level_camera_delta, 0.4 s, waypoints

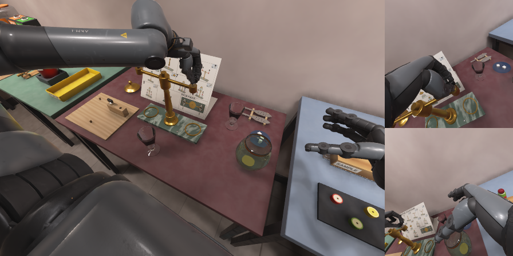R 292 270 212, -66 34 67, 70 -7 71, 96, tips 17 -13 122, 29 106 123, 6 107 125, -18 107 121. L 5 300 463, 18 98 -5, -48 5 -88, 5, tips 17 -36 122, 25 -58 124, 6 -57 124, -14 -43 57. Camera 601, 0 78 63, 100 0 0

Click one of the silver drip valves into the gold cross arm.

R501501503500500500500t500500500 L501498500496500501495t509456471i498526487m500524485r500501501
